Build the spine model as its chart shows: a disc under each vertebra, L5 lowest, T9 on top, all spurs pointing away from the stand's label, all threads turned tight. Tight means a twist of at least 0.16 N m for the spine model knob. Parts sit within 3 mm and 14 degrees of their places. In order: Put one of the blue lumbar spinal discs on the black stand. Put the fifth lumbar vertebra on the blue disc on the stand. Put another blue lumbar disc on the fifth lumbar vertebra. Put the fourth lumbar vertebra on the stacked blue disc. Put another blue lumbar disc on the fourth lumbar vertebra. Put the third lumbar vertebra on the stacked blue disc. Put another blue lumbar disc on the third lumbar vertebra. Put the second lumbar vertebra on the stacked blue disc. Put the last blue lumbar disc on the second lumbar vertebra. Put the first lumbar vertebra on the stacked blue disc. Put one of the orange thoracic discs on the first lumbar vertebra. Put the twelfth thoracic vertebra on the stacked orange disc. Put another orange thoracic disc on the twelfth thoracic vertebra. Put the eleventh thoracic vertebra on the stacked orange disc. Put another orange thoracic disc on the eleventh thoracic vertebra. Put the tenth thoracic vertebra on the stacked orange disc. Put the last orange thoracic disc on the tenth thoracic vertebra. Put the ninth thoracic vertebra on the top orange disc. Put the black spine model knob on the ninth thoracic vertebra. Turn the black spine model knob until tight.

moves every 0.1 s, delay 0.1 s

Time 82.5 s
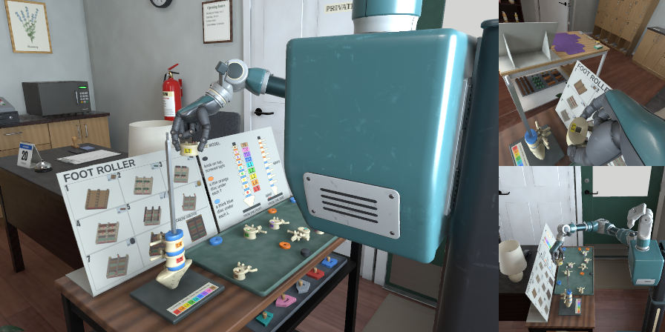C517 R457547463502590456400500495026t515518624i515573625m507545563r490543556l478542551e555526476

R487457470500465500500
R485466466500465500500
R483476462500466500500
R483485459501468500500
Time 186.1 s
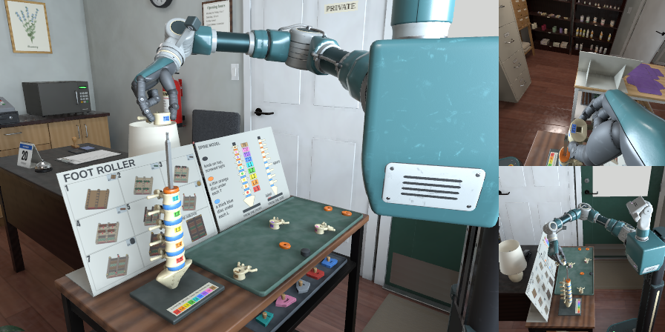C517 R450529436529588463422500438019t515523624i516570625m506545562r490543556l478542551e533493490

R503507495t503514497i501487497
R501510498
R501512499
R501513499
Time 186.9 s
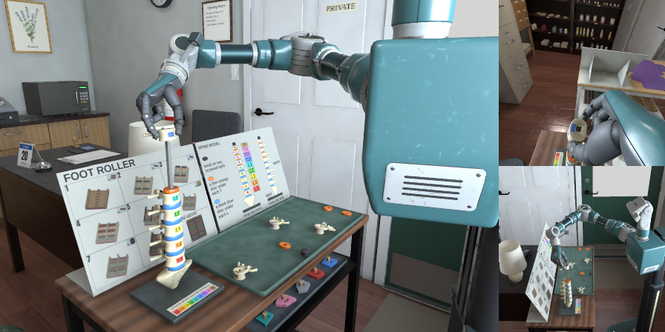C517 R452538434530587461421500438019t518523624i515571625m506545562r490543556l478542551e534497492

R500546500e497517502
R499547500e497521502
R500540500e497517501
R500528500e497511500
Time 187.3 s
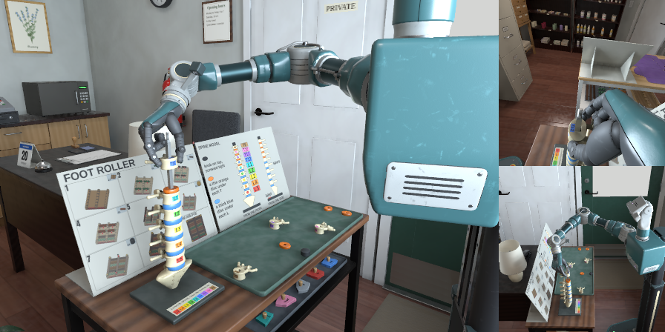C517 R452557434531587461421500438019t517523624i516571625m506545562r490543556l478542551e533504493

R500517499
R500508499
hold
R500499500
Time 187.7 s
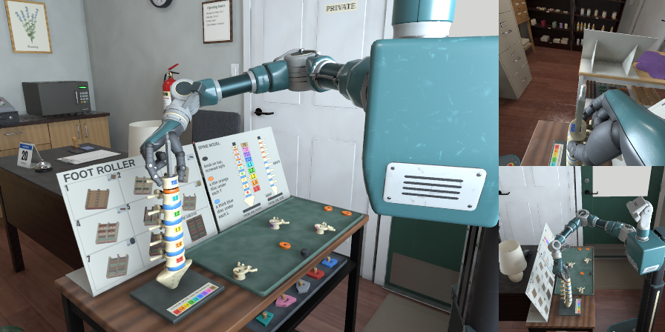C517 R453563434531587461421500438019t517523624i516571625m506545562r490543556l478542551e532506493

hold
Rt499513497i501486497
Rt498508499i500493499m500500501
Rt498494502i499508502m500499504r500499502
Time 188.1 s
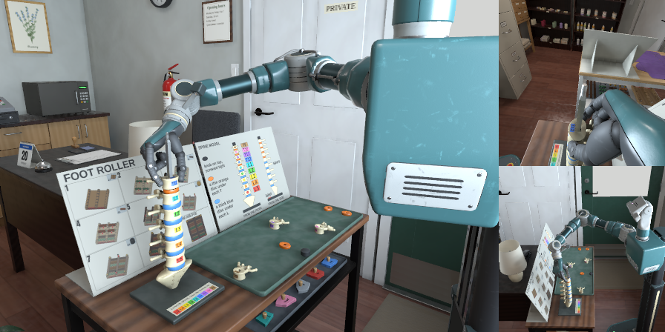C517 R453563433531587461421500438019t517523624i516571625m506545562r490543556l478542551e532506493

Rt498477502i499525501m500499506r500500503l501499502
Rt500471500i500531498m500500506r500498507l501498505
Rt500471497i501523497m500500506r500498508l500499505
Ri501513497m500500506l500499503
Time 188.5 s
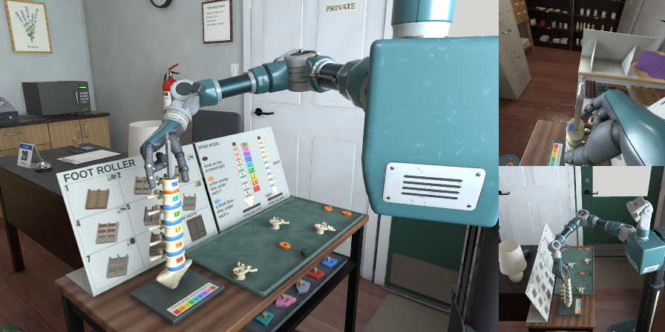C517 R452563434530587461421500438056t515500626i515597626m506544569r490541561l479540554e532506493

Rr500499503l500500502
Rr500500502l500500502
Rm500500501l500500502
R500498499t500507501i500497501l501499503
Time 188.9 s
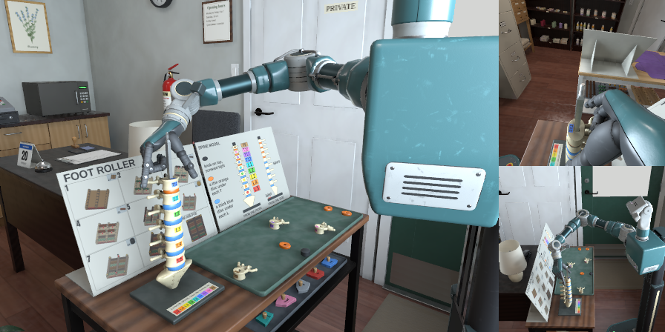C517 R452563434530587461421500438072t515488623i515606624m506544574r490540566l478540558e532506493

R498492501t500513502i500492502l501499502
R495485505t500515500i500489501
R488478513t500512495i500488500
R484476522t500510490i500489494
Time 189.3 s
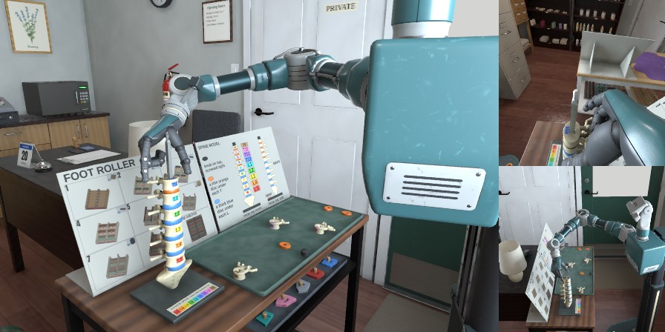C517 R451559436530587461421500438053t515502624i515596625m506544574r490540566l479539559e532505492

R486478534500499500500t501512484i500487487
R497484543500498500500t501510486i501488483e500498500
R519493546500496501500t500508492i501490488e517499508
R540503544501494501500t500504497i501497495
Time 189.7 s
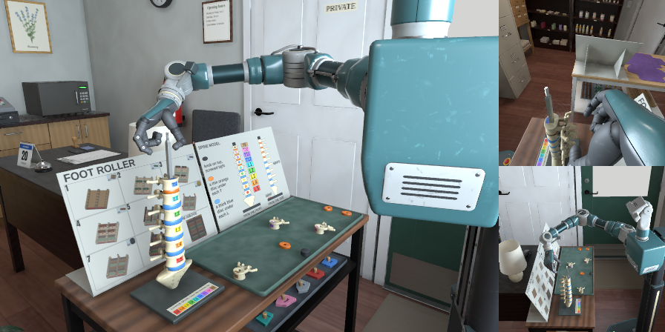C517 R449552453531587462423499436029t516517607i516577609m506544574r490540566l479539559e533503493

R551516539501493501500t500503499i500497499
R551528531501493500500i500498499
R544543519502492500500t500504499i500495499m500500498r500500498l500500499
R538553509502491500500t500499500i500499500m500499500r500500499l500500501e521517506
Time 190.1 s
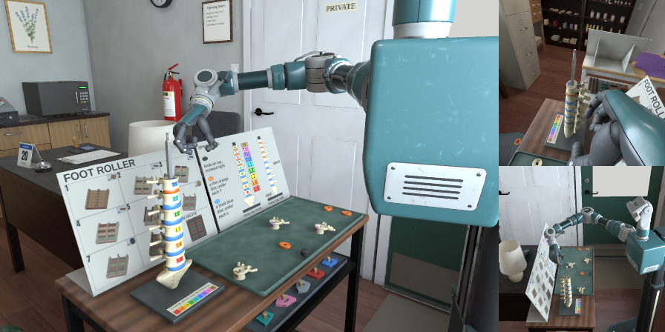C517 R468560466533588465428499430025t516519606i516575607m506544574r490540566l479539559e546507497

R535558506501491501500t500502499i500497499m500500499r500500499l500500499e514516503
R534558508501492501500t500499500i500501500m500500501r500500501l500500501e513515502
R537555514501492501500e514517502
R539552520501492501500e512515502
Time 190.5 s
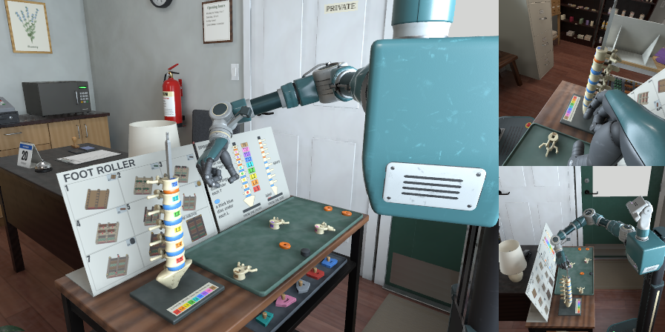C517 R484586470537589471439500421023t516520606i517573607m506543574r490540566l479539560e555516499

R540548526501492501500
R540544530501492501500
R541542532501492501500
R541542532501492501500
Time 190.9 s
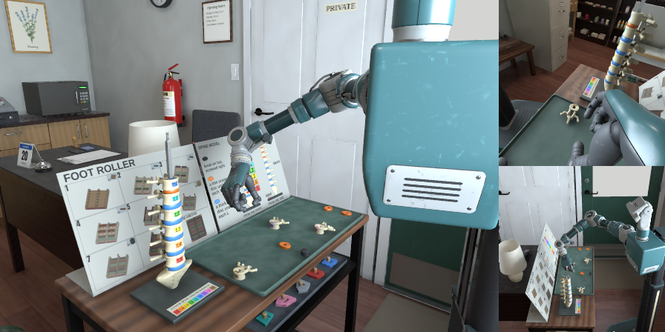C517 R502605482538589476448499414023t516520606i517573607m506543574r490540566l479539560e560521499

R538538529501493501500
R533533525501494501500e499508498
R524523518501496501500e495507499
R514515511501497500500e496506498
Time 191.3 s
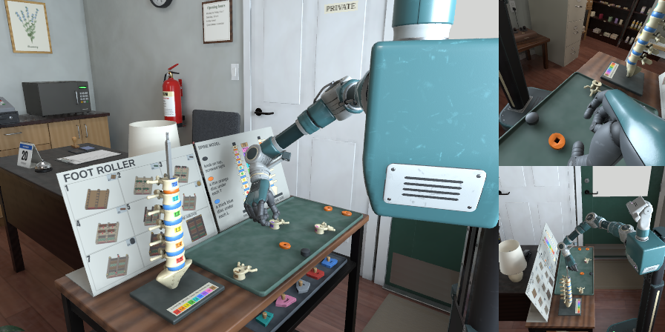C517 R515618492539590479455499411023t516520606i517573607m506543574r490540566l479539560e561525499

R507507504501498500500
hold
hold
hold
hold
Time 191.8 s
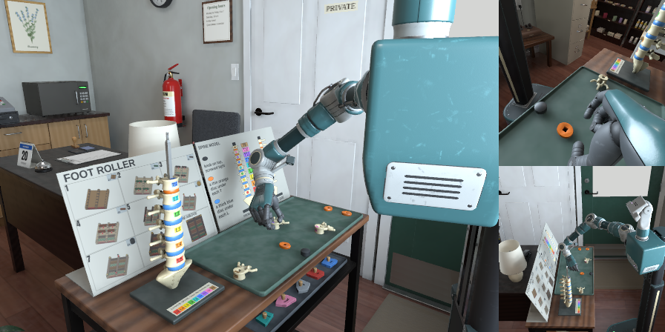C517 R517621494539590481457499410023t516520606i517573607m506543574r490540566l479539560e561526499

hold
R501499499
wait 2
R505503495
R510508491500499500500
R515515486500498500500
R516519485501497500500
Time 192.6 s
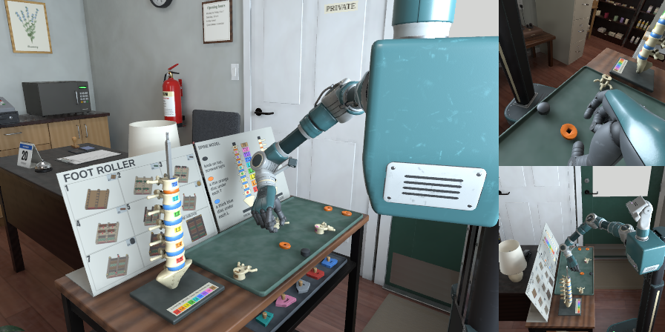C517 R520623492540590481458499409023t516520606i517573607m506543574r490540566l479539560e562526499

R513522488
R507521494
R502518498
R500512499
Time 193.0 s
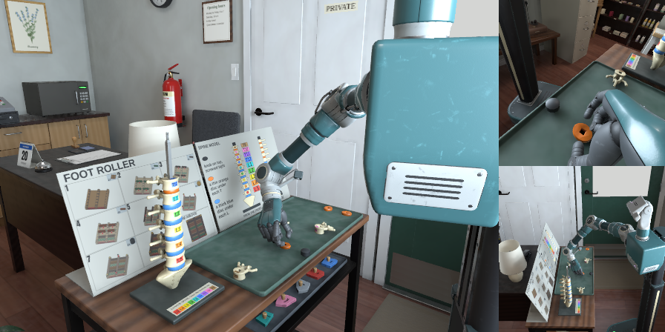C517 R524632488540590483460500408023t516520606i517573607m506543574r490540566l479539560e562529498

R500506499
hold
hold
Rt500502500i500498500
Rt501504500i501496500
